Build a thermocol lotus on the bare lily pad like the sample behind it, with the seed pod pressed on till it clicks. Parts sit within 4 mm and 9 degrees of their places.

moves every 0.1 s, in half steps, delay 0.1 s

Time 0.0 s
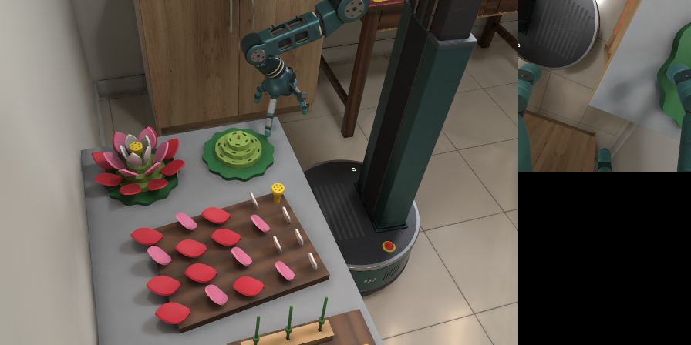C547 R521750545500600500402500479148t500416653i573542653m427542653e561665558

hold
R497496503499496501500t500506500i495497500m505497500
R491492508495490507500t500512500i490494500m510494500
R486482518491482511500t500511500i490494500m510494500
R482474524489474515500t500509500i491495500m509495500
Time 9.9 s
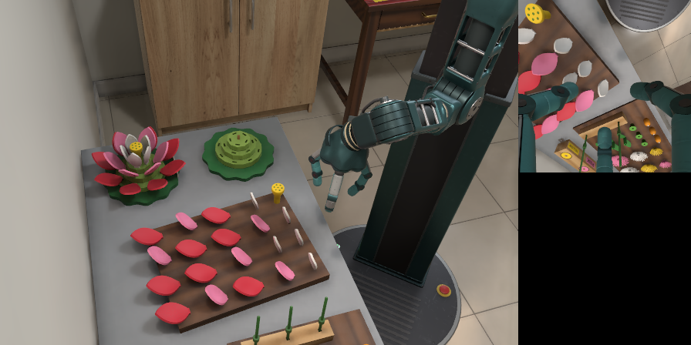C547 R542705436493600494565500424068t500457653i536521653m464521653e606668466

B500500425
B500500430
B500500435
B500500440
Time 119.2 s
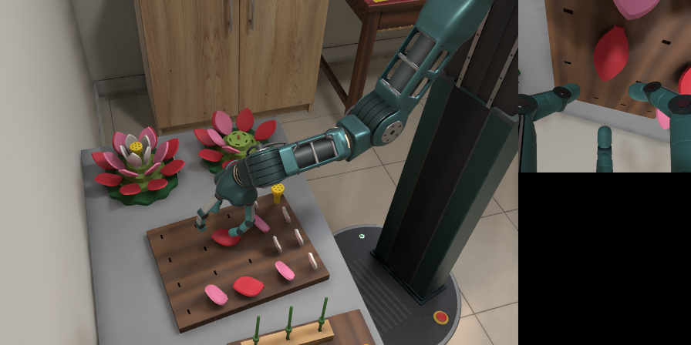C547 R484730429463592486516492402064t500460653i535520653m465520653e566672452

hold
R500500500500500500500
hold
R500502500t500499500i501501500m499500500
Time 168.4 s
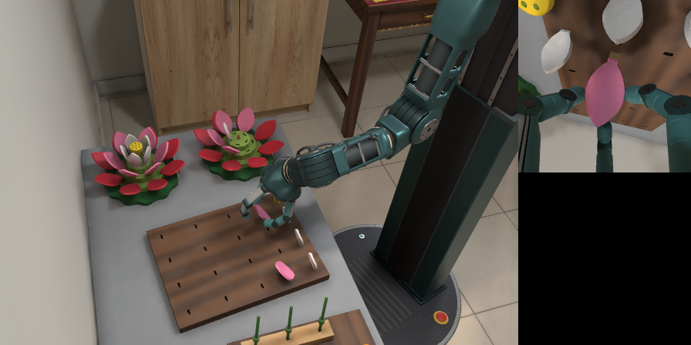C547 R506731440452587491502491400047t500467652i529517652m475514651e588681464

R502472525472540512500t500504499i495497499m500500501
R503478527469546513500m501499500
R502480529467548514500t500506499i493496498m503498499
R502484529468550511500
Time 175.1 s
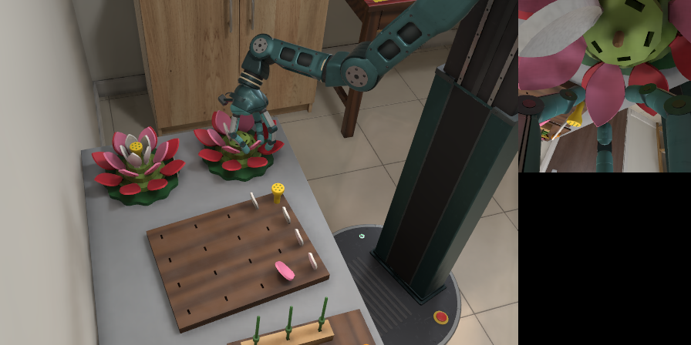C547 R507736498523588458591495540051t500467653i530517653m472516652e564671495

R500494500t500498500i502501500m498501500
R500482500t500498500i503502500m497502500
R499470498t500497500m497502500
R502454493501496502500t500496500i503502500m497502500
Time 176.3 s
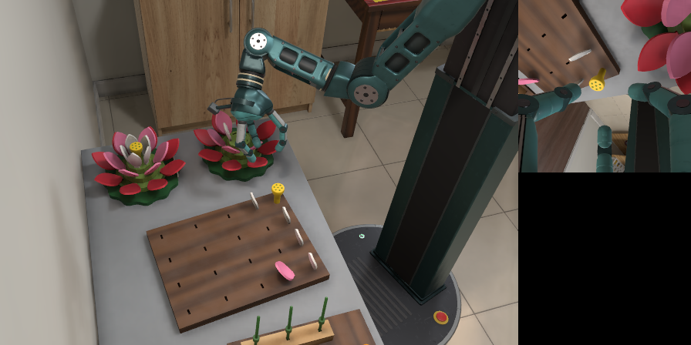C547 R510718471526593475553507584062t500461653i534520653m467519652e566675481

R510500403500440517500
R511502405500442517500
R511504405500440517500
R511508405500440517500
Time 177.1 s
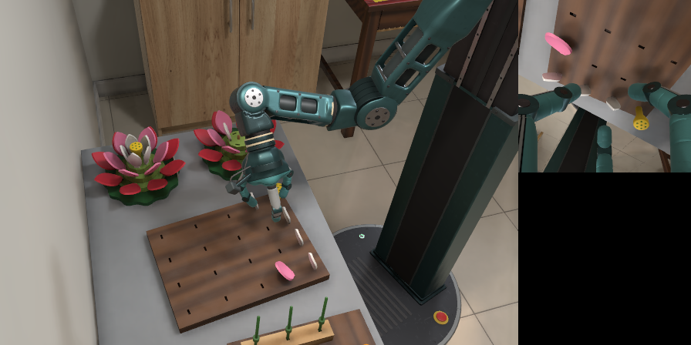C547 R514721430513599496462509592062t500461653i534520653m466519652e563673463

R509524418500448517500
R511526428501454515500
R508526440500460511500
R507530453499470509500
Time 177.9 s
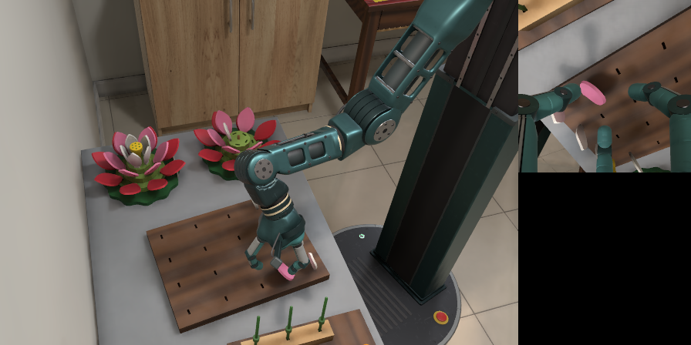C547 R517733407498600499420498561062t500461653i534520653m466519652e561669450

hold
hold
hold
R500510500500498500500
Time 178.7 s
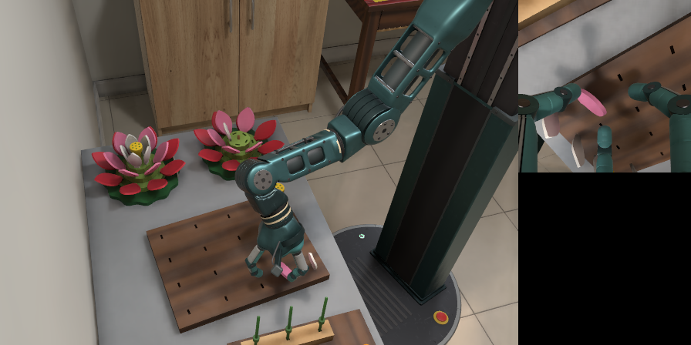C547 R517740407498600499420499560062t500461653i534520653m466519652e560668450

R500522500
R500510500
hold
hold
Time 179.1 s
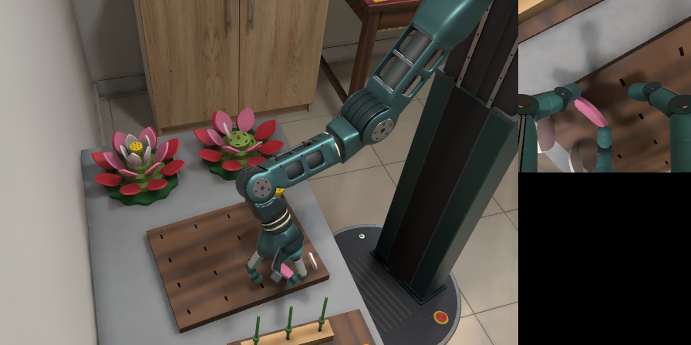C547 R517743407497600499420499560062t500461653i534520653m466519652e560668449

Rt500504499i497498499m502499500
Rt500506499i495497499m504498500
Rt500506500i495497500
Rt500504500i496498500m504498500
Rt500502499
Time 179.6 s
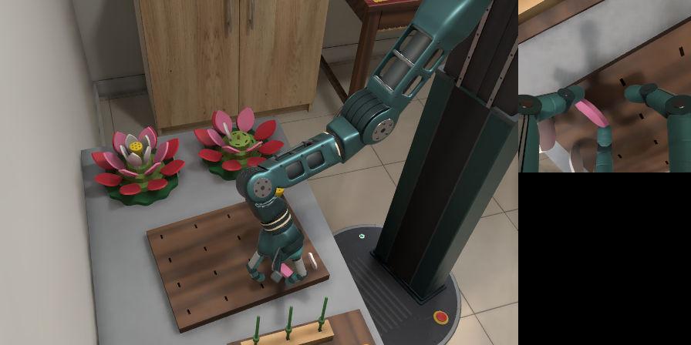C547 R517743407497600499420499560053t500465653i529517652m469518652e560668449

Rt500505498i495497498m507496498
hold
R503500501497500503500t500506499i495497499m508495498
R505498502496500508500t500506499i497498499
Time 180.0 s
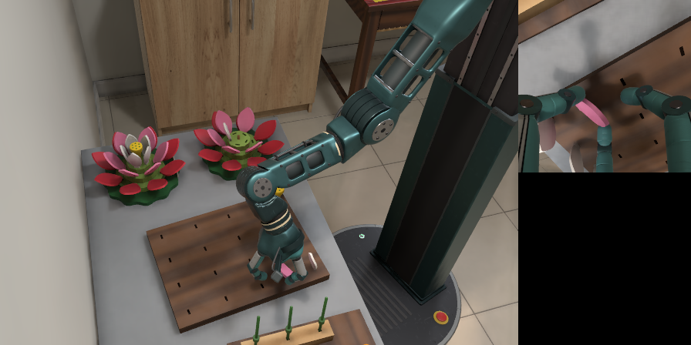C547 R517743407497600498420498560048t500466652i525514651m470517652e561669450

R504496501
R502492499
R500484500
R500478500
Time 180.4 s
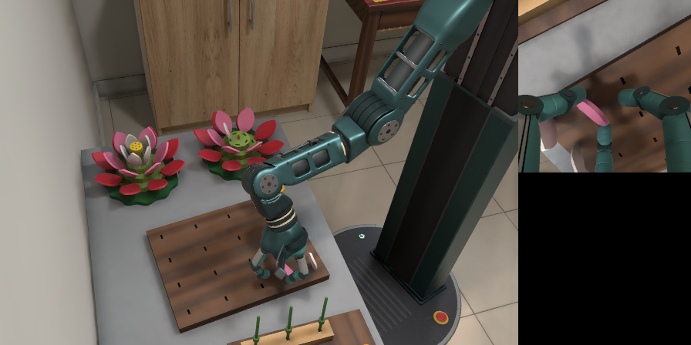C547 R518741407494600497420497560045t500467652i523513650m472516652e563670451

R500470500
R499464503499498503500
R500460513496494508500m504497499
R501460527493488517500t500504499i501501501
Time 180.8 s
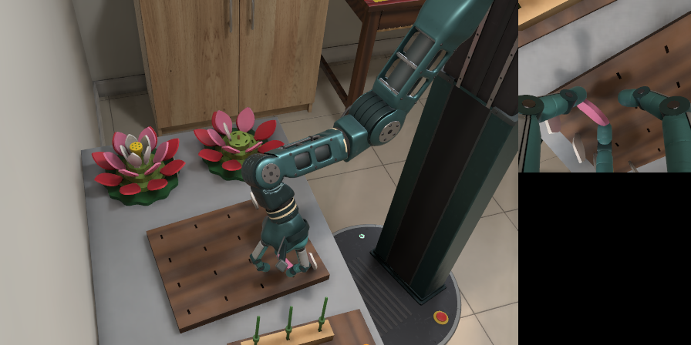C547 R518733408491600496419496558044t500468652i523513650m472516652e566672453

R501464546487478530500t500503499i502501501m503498499
R502470561486470539500t500502499i503501501m502498499
R501474570489464546500t500501500i503502501m501499500
R500480572489460548500
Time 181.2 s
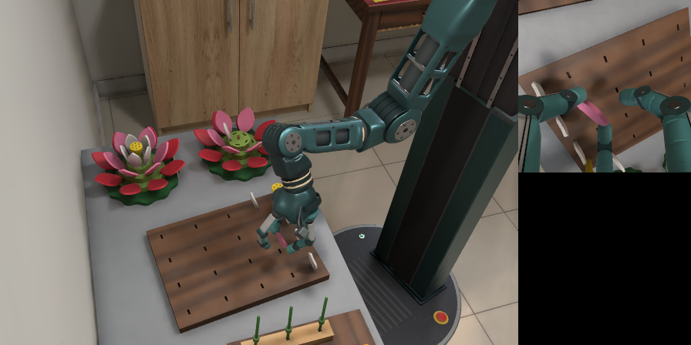C547 R517726420466592482412476541046t500468652i525514651m472516652e580679464

R502484571494458549500t500503499i499499500m504497499
R500486572500456547500t500504499m505497498
R499488570503454545500t500505499i496498499m505496498
R497490571508452546500i498499500m504497499
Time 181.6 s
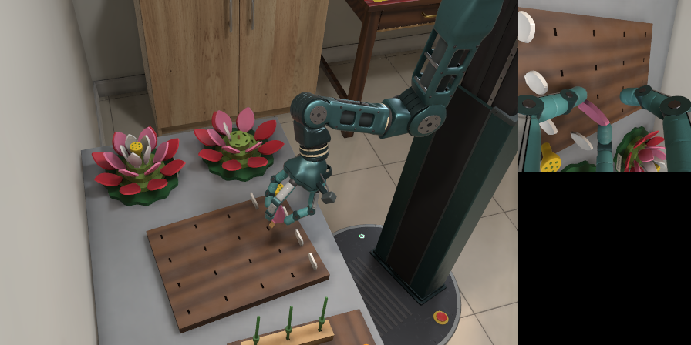C547 R517722435446576464417446513044t500468652i524514651m472516652e596682472

R497492571512452545500t500503499i500500501m503498499
R497492571515452542500t500502500i502501501m502498500
R497494571518450538500m502498500
R496494572523450534500t500501500i502501500m501499500
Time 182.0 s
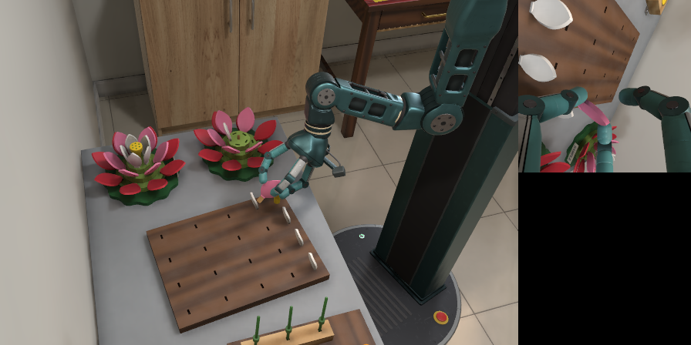C547 R516720451440561449439423479045t500468653i525514652m472516653e605682472

R496496572526450531500i502501500
R495496570530450530500
R494496568533450527500m501499499
R495494570536448523500
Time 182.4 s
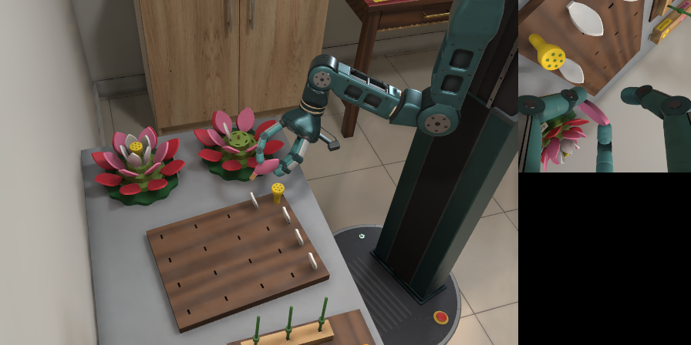C547 R515719466448561440472421445047t500468653i526515652m472516653e602682472

R495496570538448518500
R494498568539450514500
R495500565540452511500m501499500
R495500565543452508500m501499500
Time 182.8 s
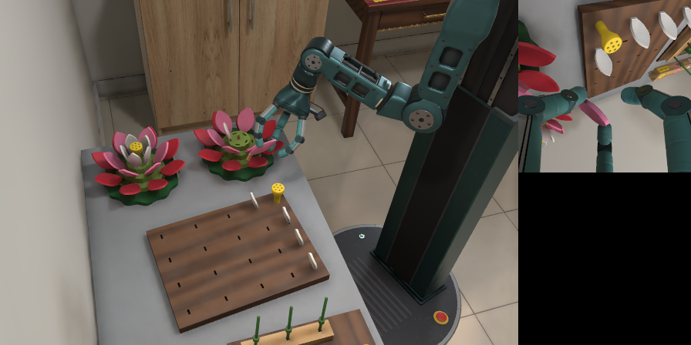C547 R514719482463572442507440421047t500468653i526515652m471517652e596682475

R495500565546452503500i501500500m501499500
R495502565546454499500
R497504563547456494500
R494506561548456492500
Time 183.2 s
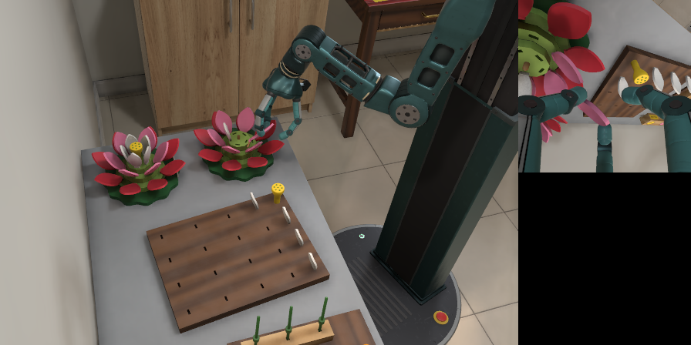C547 R514720497481590460537469413048t500468653i527516652m471517653e589681478

R495510557545458488500
R495514553542464485500
R496516548538468487500
R499520539533474486500
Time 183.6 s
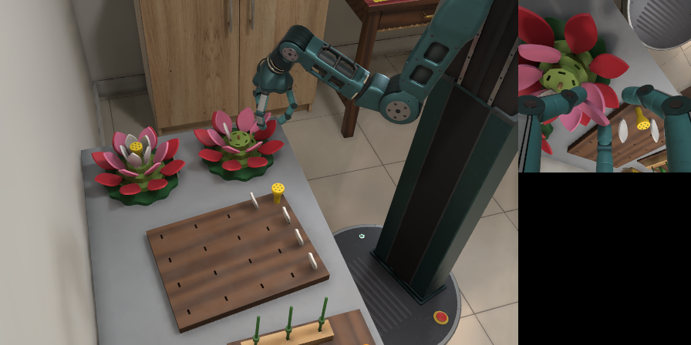C547 R513723510499599488560491420048t500468653i527516652m471517653e584680479

R499528528524482489500
R498532520516488492500
R499530509
R499522503503498501500
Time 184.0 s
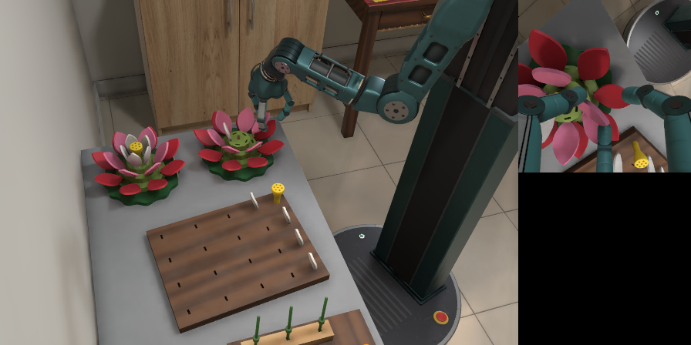C547 R513729515506600501567497426048t500468653i527516652m471517653e583680479

R502512499
R502504499500500500500
hold
hold
R497504499
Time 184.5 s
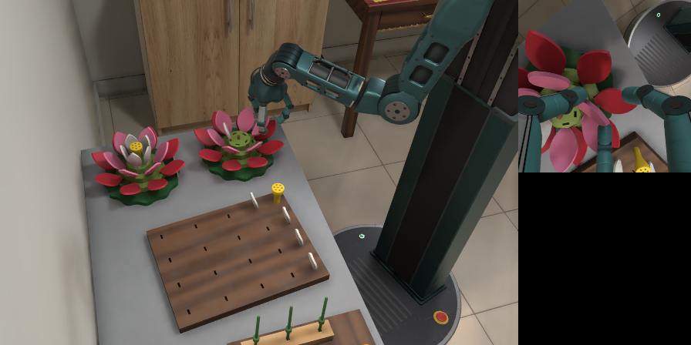C547 R513731515506600501568497426048t500468653i527516652m471517653e584680479

R497508499499500498500
R498510501
R498508501
R500508500
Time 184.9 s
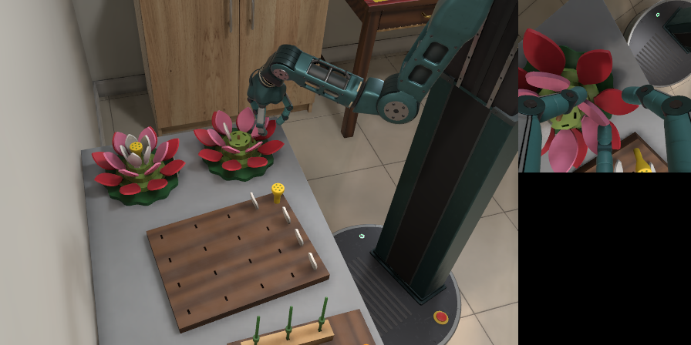C547 R513733515507600501568496426048t500468653i527516652m471517653e583680479

R500508500
R500508500
R500506500
hold
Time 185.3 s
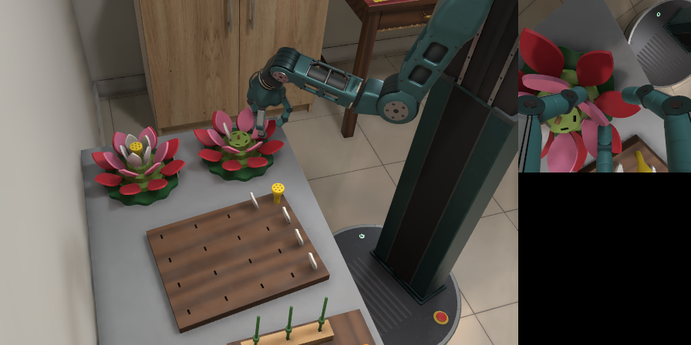C547 R513734515506600501568496426048t500468653i527516652m471517653e583680479

hold
hold
R502506499501498502500
R502510499
R502510499501500502500
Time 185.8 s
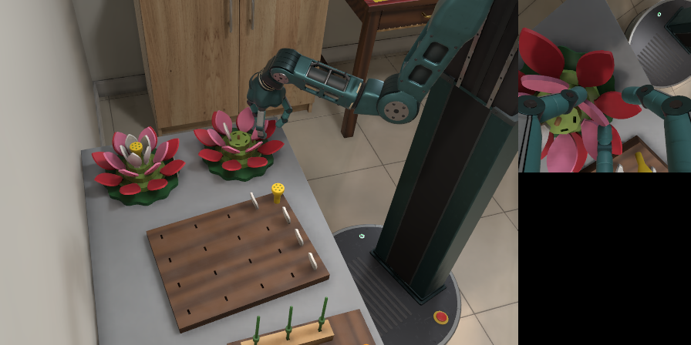C547 R513735515506600501568497427048t500468653i527516652m471517653e584680479

R500508500
hold
R500502500
hold
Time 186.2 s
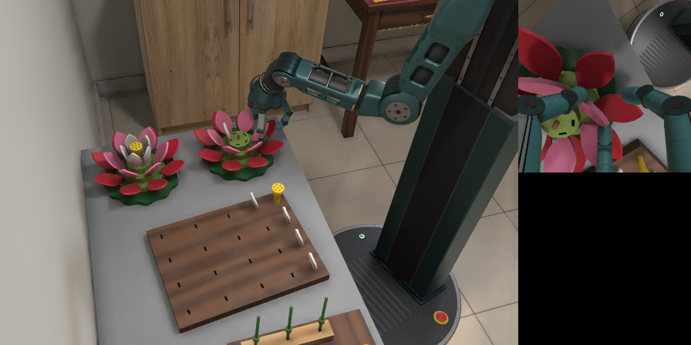C547 R513737515505600502568498427048t500468653i527516652m471517653e584680478

hold
Rt500501500
R500502500t500501500m501500500
R500500500t500499500m499500500
R500496500t500498500i501501500m499501500
R500484500t500497500i502501500m498501500
R499472496t500497500i503502500m497502500
R500460481499498498500t500496500i504502500m496502500
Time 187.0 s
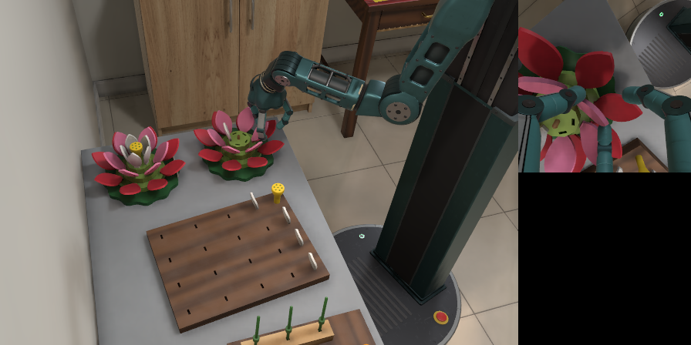C547 R513734515505600502568498427052t500466653i528516652m469518653e584680478

R501454461498498494500i504502500m498501500
R504458428495496491500
R505466401494494489500
R506478385493494487500
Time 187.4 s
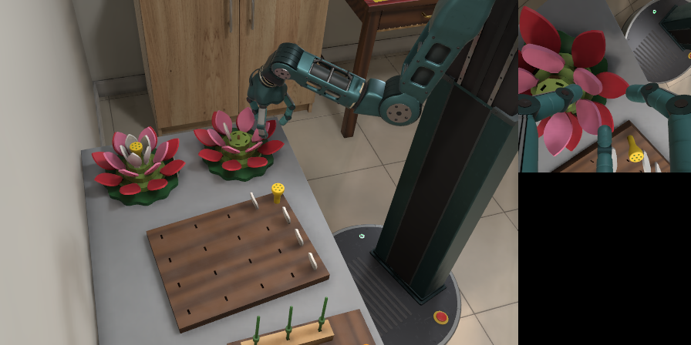C547 R514725503509600500570493429059t500462653i532519652m467519653e584680476

R506490379491494486500
R507498377491492486500
R508504378491492486500
R508510385491494486500
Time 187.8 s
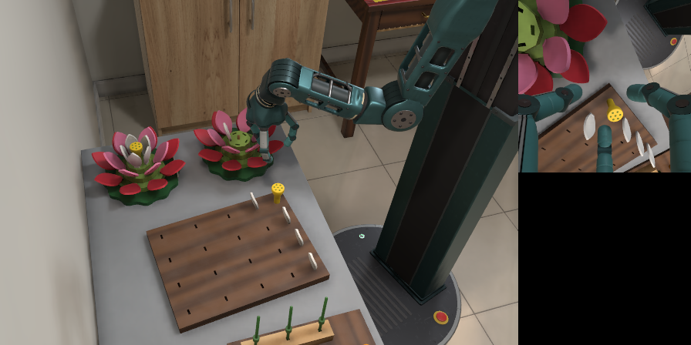C547 R516723476519598496572483433059t500462653i532519652m467519653e581680471

R509516393493494487500
R507518406494494489500
R507520423493496492500
R507522442494496494500
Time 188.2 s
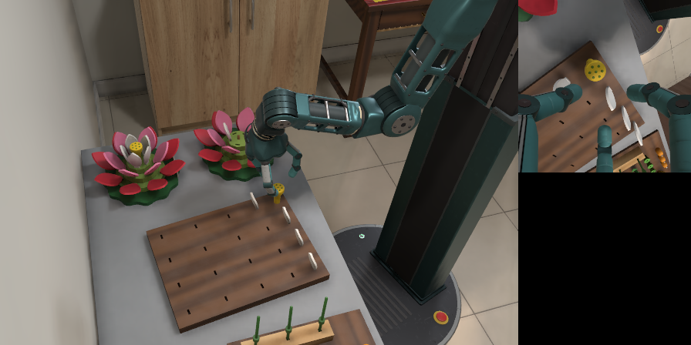C547 R518727454528596493574474437059t500462653i532519652m467519653e577678465

R509524459496498495500
R506520475
R502516489497500499500
hold
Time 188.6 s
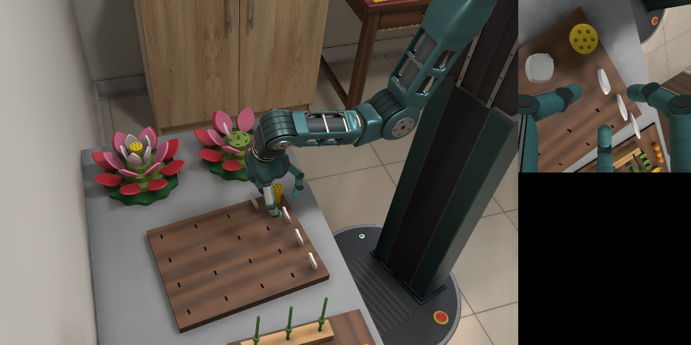C547 R519731446531595491573470439059t500462653i532519652m467519653e576678464

R500502500
hold
hold
R501502502t500506500i496498501m506497500
R501504502t500512500i491495501m510494500
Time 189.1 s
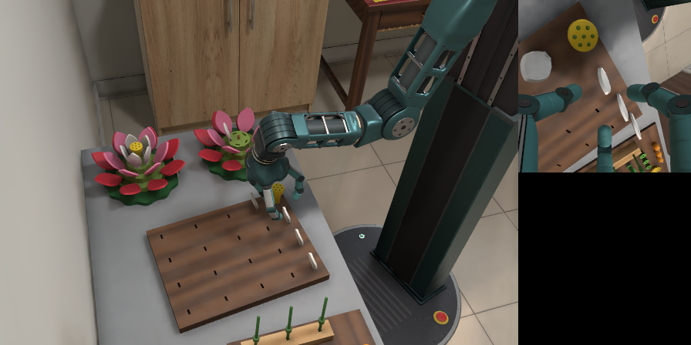C547 R520732446531595490573470439058t500463653i532518652m467519653e576678464

R503506501t500513500i490494500m511494500
R503508501t500511500i489494500m511494500
R503510501500502500500t500504498i494497498m506497498
R505514502t500502500i498499500m502499500
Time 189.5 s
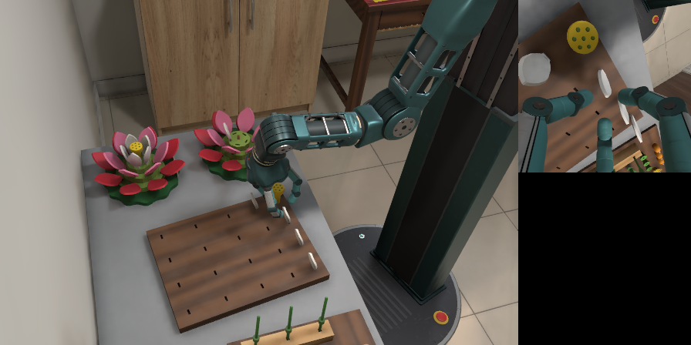C547 R520734446531595490573470439030t500477653i521512653m480512653e577678464

R505516502t500501499i498499499m502499499
R505518502t500505499i495497498m505497498
R505522502t500501500i499499500m502499500
R505524502t500501500i498499500m502499500
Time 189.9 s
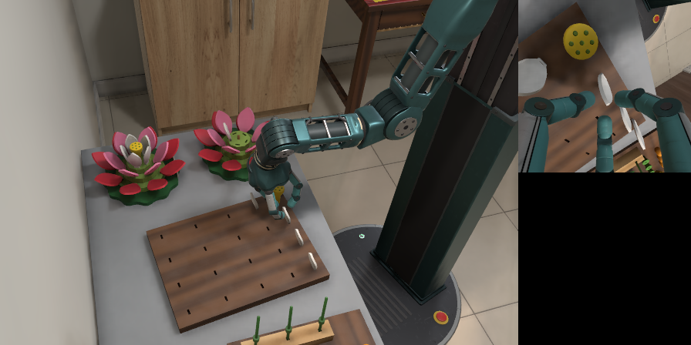C547 R521738447531595490573470439023t500480651i517510651m483510651e578679464

R505520502501500502500t500503499i495497498m505497498
R504516501t500501500i499500500m501500500
Rt500499501i502501501m498501501
hold
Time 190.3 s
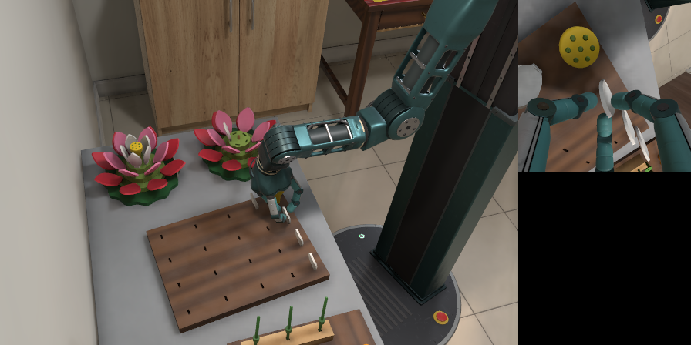C547 R522741447530595490573470438021t500481652i516509651m484509651e579679465

hold
Rt500505500i496498500m503498500
Rt500505500i492495500m504498500
Rt500505500i496498500
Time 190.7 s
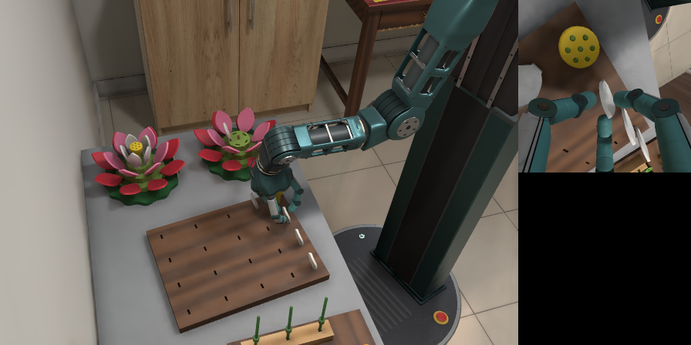C547 R522741447530595490573470438019t500483652i515509652m484509652e579679465

Rt500505500i496498500m504498500
Rt500504500i497498500m504498500
Rt500503500m504498500
Rt500503499i497498499m503498499
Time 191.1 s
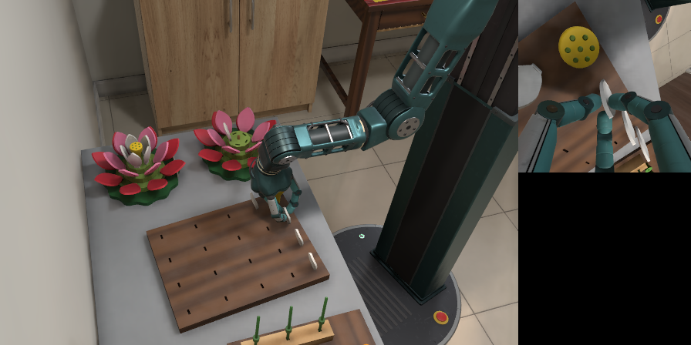C547 R522741447530595490573470438009t500488653i511506653m488507652e579679465

Rt500506497i493496496m507496496
hold
R501496502i493496496m505497497
R501490502
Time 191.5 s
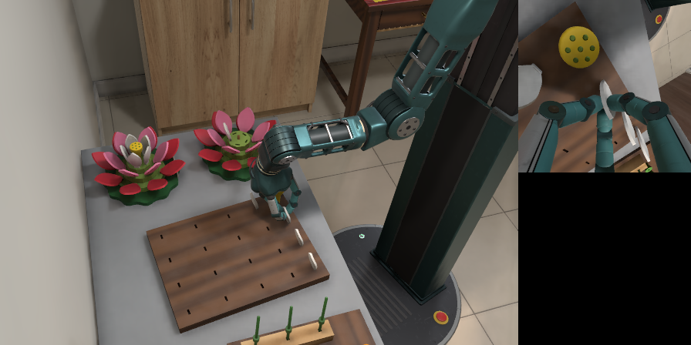C547 R522741447530595490573470439005t500490651i510506652m491505651e579679465

R500482500m503498499
R500472500
R500466500
R499460504500502500500
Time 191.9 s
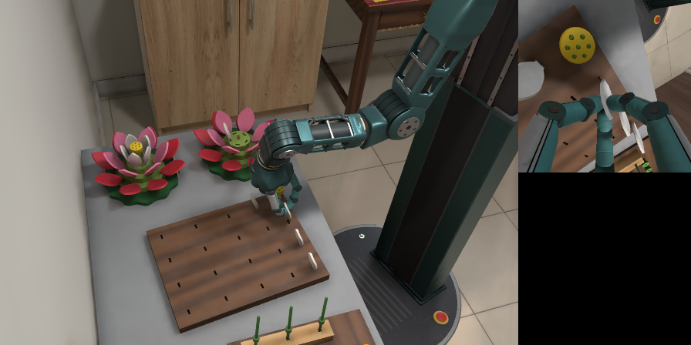C547 R522735447530595490573471438004t500490651i510506652m491505651e579679465

R495452510500506500500
R488446527500516500500
R477444550500528500500
R466446573501542502500
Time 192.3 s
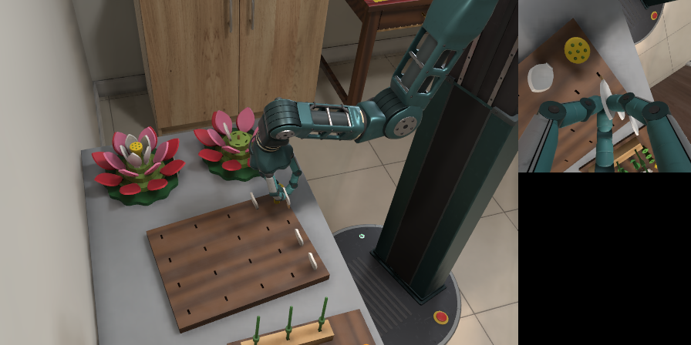C547 R519724453528595487565471430004t500490651i510506652m491505651e577678466

R460452590501550502500
R455462601503556503500
R456472603503558503500
R456480603501558504500
